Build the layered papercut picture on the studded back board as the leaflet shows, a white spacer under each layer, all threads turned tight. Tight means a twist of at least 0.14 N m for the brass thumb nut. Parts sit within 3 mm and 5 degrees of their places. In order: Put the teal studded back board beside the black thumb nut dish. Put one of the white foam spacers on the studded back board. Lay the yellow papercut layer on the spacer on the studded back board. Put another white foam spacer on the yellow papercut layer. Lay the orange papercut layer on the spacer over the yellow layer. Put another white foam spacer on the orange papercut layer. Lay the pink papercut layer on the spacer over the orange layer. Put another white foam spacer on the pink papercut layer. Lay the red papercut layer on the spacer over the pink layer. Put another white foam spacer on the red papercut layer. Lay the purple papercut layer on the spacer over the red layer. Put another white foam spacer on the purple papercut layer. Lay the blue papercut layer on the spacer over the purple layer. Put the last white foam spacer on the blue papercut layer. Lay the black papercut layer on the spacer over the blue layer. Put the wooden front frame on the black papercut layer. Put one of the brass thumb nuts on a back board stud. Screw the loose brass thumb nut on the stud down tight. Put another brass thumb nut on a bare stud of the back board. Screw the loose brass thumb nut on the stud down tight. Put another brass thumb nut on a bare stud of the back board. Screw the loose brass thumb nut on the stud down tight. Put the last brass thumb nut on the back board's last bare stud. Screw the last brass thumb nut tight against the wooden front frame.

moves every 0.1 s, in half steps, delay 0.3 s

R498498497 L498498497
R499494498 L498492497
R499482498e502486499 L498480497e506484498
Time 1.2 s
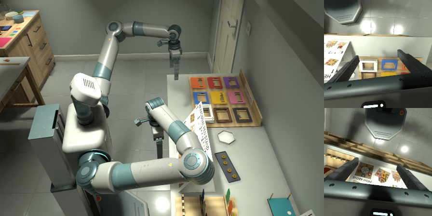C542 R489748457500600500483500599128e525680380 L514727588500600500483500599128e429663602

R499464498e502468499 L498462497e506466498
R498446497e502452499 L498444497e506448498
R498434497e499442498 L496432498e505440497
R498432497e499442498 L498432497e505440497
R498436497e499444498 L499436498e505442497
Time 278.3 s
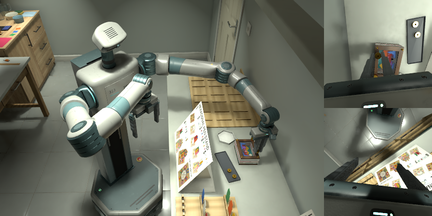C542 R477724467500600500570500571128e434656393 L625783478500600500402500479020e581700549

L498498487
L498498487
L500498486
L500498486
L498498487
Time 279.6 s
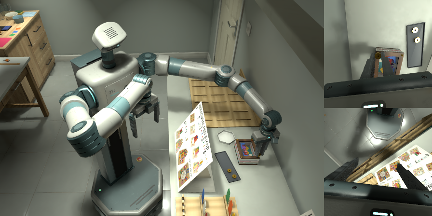C542 R477724466500600500570500571128e434656393 L626784473500600500402500479020e579701543

L497510502
L497510502
L497508499
L497508499
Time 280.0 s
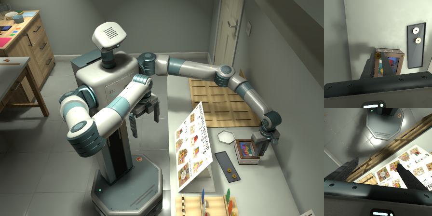C542 R477724466500600500570500571128e434656393 L626786472500600500402500479020e579701542

L496496501
hold
hold
hold
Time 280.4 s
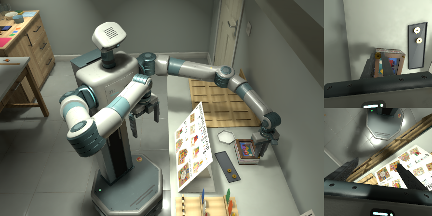C542 R476724467500600500570500571128e434656393 L626787473500600500402500479020e579702542

hold
hold
L497498499500546500500
L497498499500592500500
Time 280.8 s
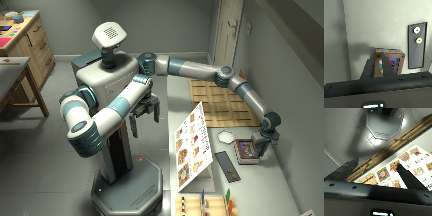C542 R477724466500600500570500571128e434656393 L626787473500600500402500479020e579701542

L498498501500630500500e497508488
L498498501500642500500
L497498502500646500500
L496500501500646500500
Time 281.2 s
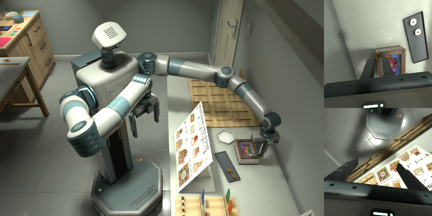C542 R476724467500600500570500571128e434656393 L626787472500600500402500518020e579702542

L496500501500646500500e496506491
L496500501500646500500
L496500501500646500500
L496500501500646500500
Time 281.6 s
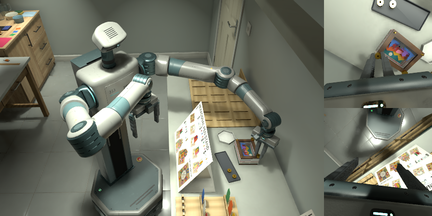C542 R477724466500600500570500571128e434656393 L626787472500600500439500579020e579703542

L496500501500646500500e498508487
L496500501500646500500
L496500501500646500500
L496500501500646500500e497504488
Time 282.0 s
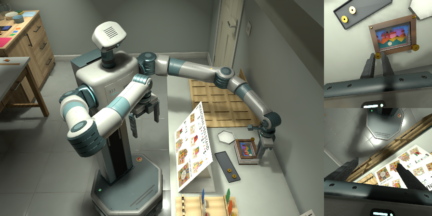C542 R477724467500600500570500571128e434655393 L626787472500600500529500596020e579704542

L496500501500646500500
L496500501500646500500
L496500501500646500500
L496500501500646500500e497504488
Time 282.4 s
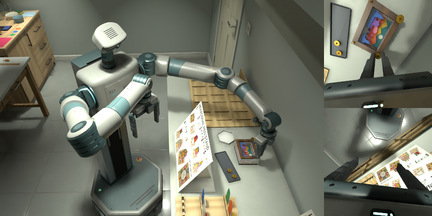C542 R477724467500600500570500571128e434656393 L626787472500600500586500552020e579704542

L496500501500646500500
L496500501500646500500
L496500501500646500500
L496500501500646500500e496506493
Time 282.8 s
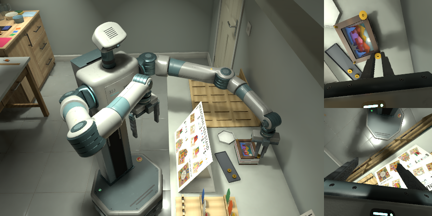C542 R477724467500600500570500571128e434656393 L626787472500600500592500461020e579704542

L496500501500646500500
L496500501500646500500
L496500501500646500500e498504489
L496500501498646501500
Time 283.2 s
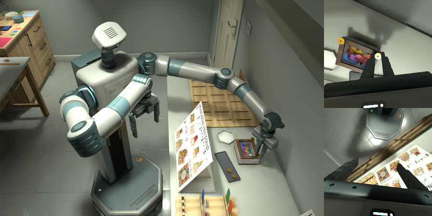C542 R477724467500600500570500571128e434656393 L626787472500600500533500405020e579705542

L496500501498646501500
L497500502500636500500
L497500502500596500500
L497500502500552500500
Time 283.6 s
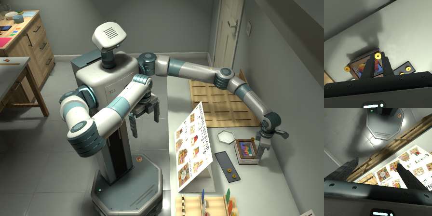C542 R477724467500600500570500571128e434656393 L626787472500600500451500413020e579705542

hold
hold
hold
hold
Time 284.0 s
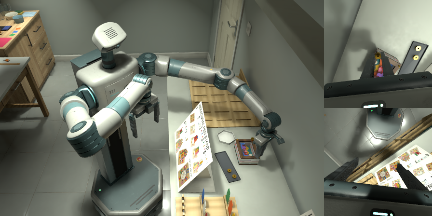C542 R476724466500600500570500571128e434656393 L626787472500600500419500441020e579706543

L496498501500452500509
L497498502500404500500
L497498499500366500500
L498496501500354500500e496500491
L496496501500352500500
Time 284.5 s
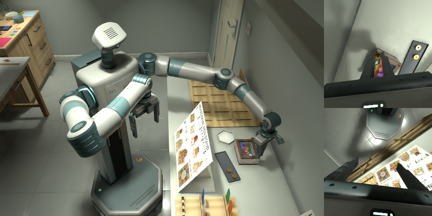C542 R476724466500600500570500571128e434656393 L626787472500600500422500438029e579706543

L496496501500352500500
L496496501500352500500e497500492
L498498501502352499500
L498496501502352499500
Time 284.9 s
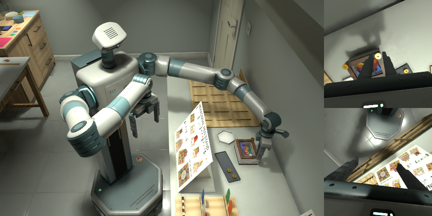C542 R477724467500600500570500571128e434656393 L626787473499600500490500401029e579706543

L497496499502352499500e496500486
L496496501500352500500
L496496501500352500500
L497496502500352500500e498502489
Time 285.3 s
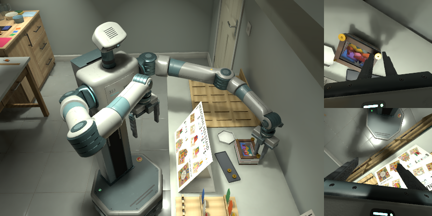C542 R477724467500600500570500571128e434656393 L626787473500600500568500427029e579706543

L497498502500352500500
L497498499500352500500
L497498499500352500500e497500485
L496498501500352500500
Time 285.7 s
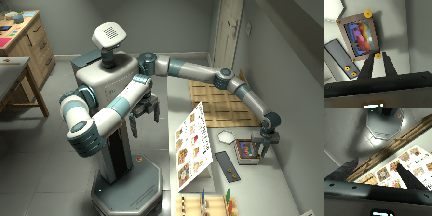C542 R477724467500600500570500571128e434656393 L626787473500600500599500514029e579706543

L496496501500350500500
L496496501500350500500
L497498502500352500500e498502487
L498498501500352500500
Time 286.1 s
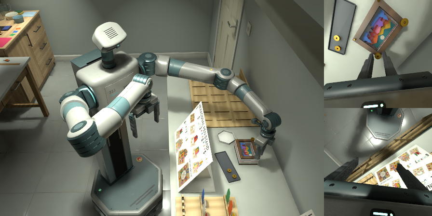C542 R477724467500600500570500571128e434656393 L626787472500600500564500577029e579705543

L498496501500352500500
L496496501500352500500e498500489
L496498501500352500500
L496496501500352500500
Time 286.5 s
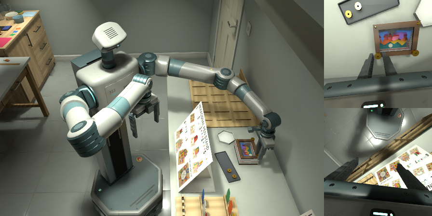C542 R477724467500600500570500571128e434656393 L626787472500600500473500596029e579705543

L496496501500352500500e496500491
L497496502500352500500
L497498502500360500500
L496498501500398500500
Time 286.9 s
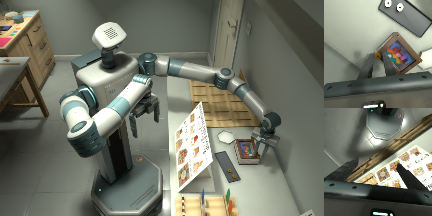C542 R477724467500600500570500571128e434656393 L626787472500600500410500543029e579705543

L497498499
hold
hold
hold
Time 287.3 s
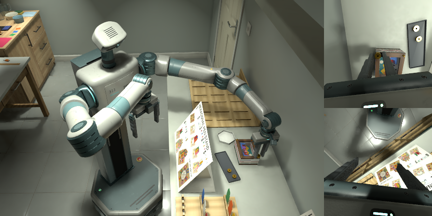C542 R477724467500600500570500571128e434655393 L626787473499600500403499476029e579705543

L497496502499500498484
hold
hold
hold
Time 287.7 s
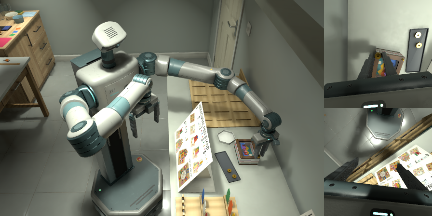C542 R477724467500600500570500571128e434655393 L626787472499600500405499468029e579705542

L496496501502508499500
L496498501502548499500
L497498499502594499490e496500483
L497498499500628500500
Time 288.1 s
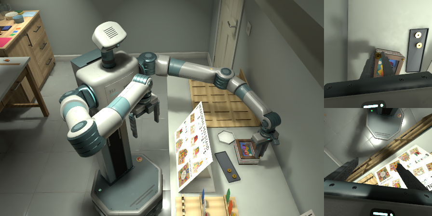C542 R477724466500600500570500571128e434655393 L626787473500600500405500469021e579705543

L498498501500642500500
L498498501500646500500e497504488
L498500501500648500500
L496500501500648500500
